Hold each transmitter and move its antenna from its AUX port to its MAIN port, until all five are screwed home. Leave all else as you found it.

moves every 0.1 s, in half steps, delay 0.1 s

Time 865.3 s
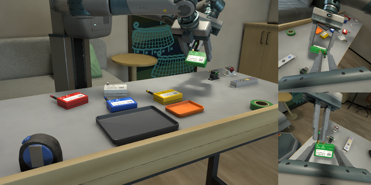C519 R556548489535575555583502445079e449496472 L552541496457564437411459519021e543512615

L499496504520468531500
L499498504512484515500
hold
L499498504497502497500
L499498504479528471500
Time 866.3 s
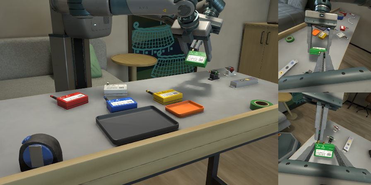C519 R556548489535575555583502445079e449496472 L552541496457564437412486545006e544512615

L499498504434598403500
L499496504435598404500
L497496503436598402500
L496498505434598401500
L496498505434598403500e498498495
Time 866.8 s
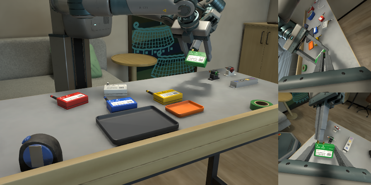C519 R556548489535576555584501445079e449496472 L553541496457564437473558577006e543513614

L498498506434598403500
L498498506435598404500
L498498506435598404500
L498498506434598401500
L498498506434598401500
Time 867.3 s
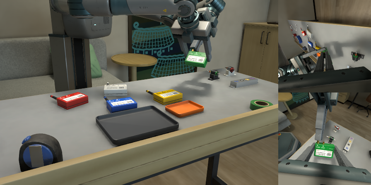C519 R556548489535576555584501445079e449496472 L553541496457564436560573532006e543513614

L498498506434598401500
L498498506435598404500
L498498506435598404500e496494494
L498500506435598404500
L500500506434598401500
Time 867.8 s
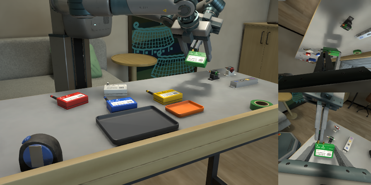C519 R556548489535576555583502445079e449496472 L552541496457564436588516456006e542514614

L500500506434598401500
L500500506434598401500
L500500504434598403500
L500500504434598403500
L500498504434598403500e498492495
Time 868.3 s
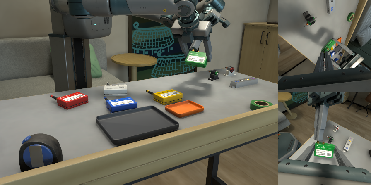C519 R557548489536576555583501444079e449496472 L552541496457564437529443423006e542514614

L500498504434598401500
L500498506437594406500
L500496506453568431500
L499496508472540460500
hold
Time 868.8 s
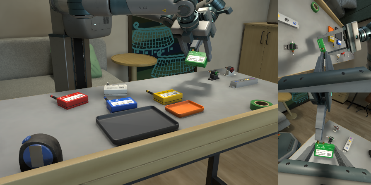C519 R556548489536576555583501445079e449496472 L552541496457564436449425458006e542514614

hold
hold
hold
hold
L500496506500500500521
hold
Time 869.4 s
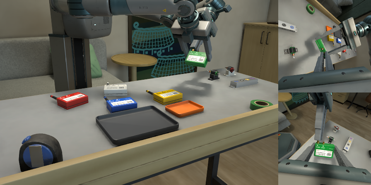C519 R557548489536575555583501445079e449496472 L553541496457564436444426463006e542514614

hold
hold
L504488512
L514470531
R493498502496496500500 L528454545504498501500
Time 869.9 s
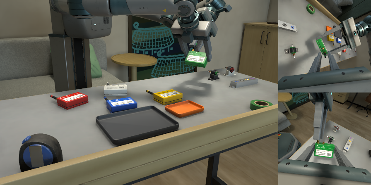C519 R556548489535575555583502445079e449496472 L553541497457564436444426463027e543514614

R485500501491492501500 L538446548506494507500
R471504498484482503500 L537452537510488512500
R453510493475474504500 L529468519513482518500
R438516488466464505500 L522484504515480518500
R427518484459458506500 L517492495513482518500
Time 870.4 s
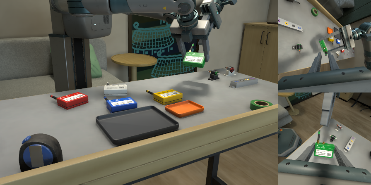C519 R553549488530579552587499451079e449495472 L560533504457565437450425457027e546509618

R420520481456452509500 L513494494512484515500
R418518480454450509500 L508496495510486512500
R416518480452450510500 L505496498507490509500
R417518478452450508500e476466491
R418520478452450508500e476472491
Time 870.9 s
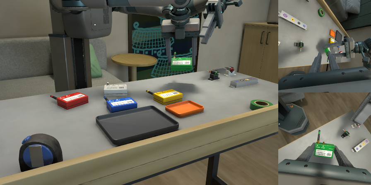C519 R538554484513593533598493482079e444490470 L563532502457565438463424446027e544504614

R423522478454452509500e471476491 L499498504500498500500
R430532481460458509500 L498498506
R444552484467466507500
R461564490477476504500
R476568495486486503500
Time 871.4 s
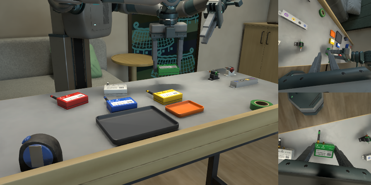C519 R524560480502600507599497514079e438486468 L563532502457565437464424445027e544504613

R489560500
R495548502
R497532503
R497518501
R499506502
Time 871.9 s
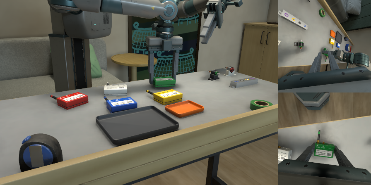C519 R521572479500600501598500520079e437491467 L563532502457565437464424445027e544504614

hold
hold
R499500502500500500527
hold
hold
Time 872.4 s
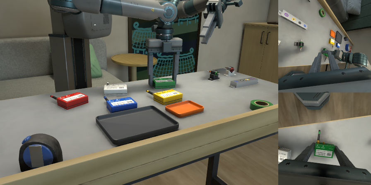C519 R521573479500600501598500520100e437491467 L563532502457565437464424445027e544504614

hold
R499494504
R499476504
R499454504
R499436502e499468502
R499426502
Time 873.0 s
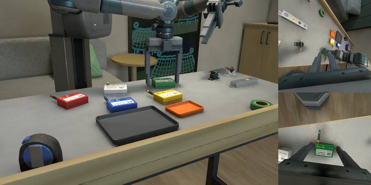C519 R521570479500600501598500520106e437490467 L563532502457565437464424445027e544504614

R499428502
R499434504
R499446502
R499456504
R499470502
